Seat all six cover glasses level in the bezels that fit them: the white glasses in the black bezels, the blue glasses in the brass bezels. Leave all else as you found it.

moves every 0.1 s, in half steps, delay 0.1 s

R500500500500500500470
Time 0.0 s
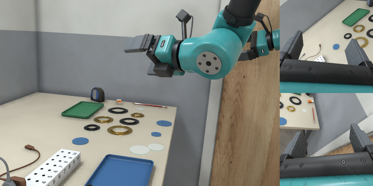C513 R595507497421528554530440574094 L501514410424513563558557558094

R492506494498500498500 L494500496
R482514484496498494500 L486500490
R463526467492496488500 L471500481
R443540452488496482500 L455500471
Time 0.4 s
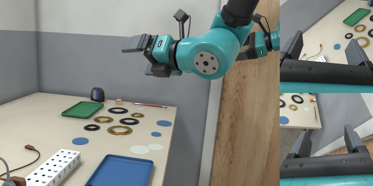C513 R591510493421533552526441577064 L498514408424513563558557558094

R428550442485494480500 L443500464
R424554436483492478500 L441500462
R428552438483494476500 L453500469
R426552438483494476500 L467500479
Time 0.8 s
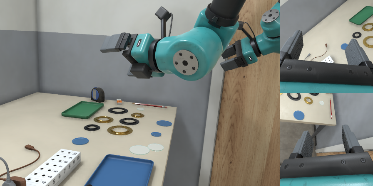C513 R575522480426551544513447584064 L486515401424513563558557558094

R426554436481492478500 L484498488
R428552436481492478500
R426554436481492476500
R426552436483492476500
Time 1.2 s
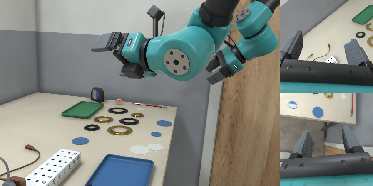C513 R558533466435569533501458591064 L484514399424513563558557558094

R426552436483494478500
R426552436481494478500
R426554436481492478500
R428552440481492478500
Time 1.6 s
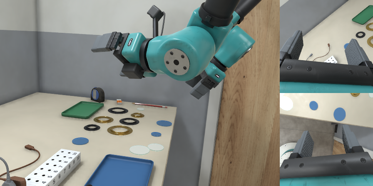C513 R542545451446582520491470595064 L484514399424513563558557558094

R426552438481492478500
R428552438481492478500
R432552440481492476500
R436550444481494476500
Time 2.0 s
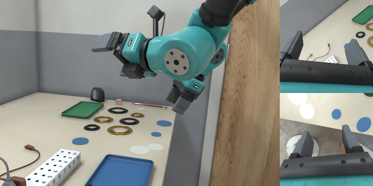C513 R526556437461592506481486597064 L484514399424513563558557558094

R445548451483494480500
R455550459488494486500
R465552471492496490500
R475552481494498492500
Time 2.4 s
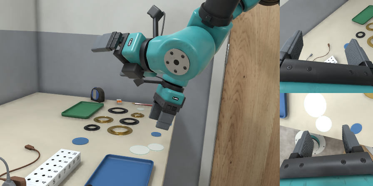C513 R516567428473596496477497597064 L484514399424513563558557558094

R486542488
R494526492498500498500
R496512498 L500500500
R498506500
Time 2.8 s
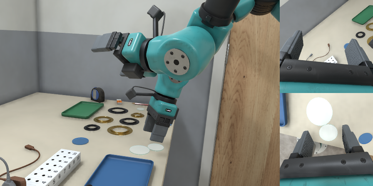C513 R513573426475597494476500597064 L484514399424513563558557558094

hold
hold
R500500500
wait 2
R500514500
R498528500
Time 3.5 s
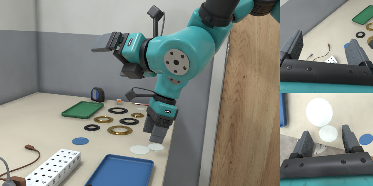C513 R513573426475597494476500597064 L484514399424513563558557558094

R498532500
R500530500
R500520502
R500510500
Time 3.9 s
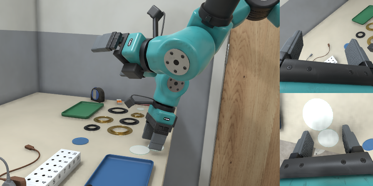C513 R513580426475597494476500597064 L484514399424513563558557558094

hold
hold
R500500500500500500483
hold
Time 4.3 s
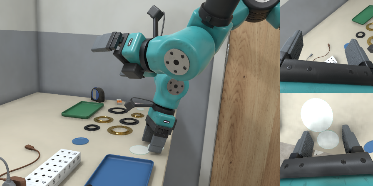C513 R513581426475597494476500597064 L484514399424513563558557558094

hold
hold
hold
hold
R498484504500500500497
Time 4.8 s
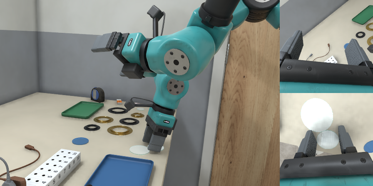C513 R513581426475597494476500597049 L484514399424513563558557558094

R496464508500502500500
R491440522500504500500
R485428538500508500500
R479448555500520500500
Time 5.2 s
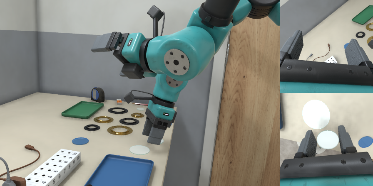C513 R512571429475597495478500598050 L484514399424513563558557558094

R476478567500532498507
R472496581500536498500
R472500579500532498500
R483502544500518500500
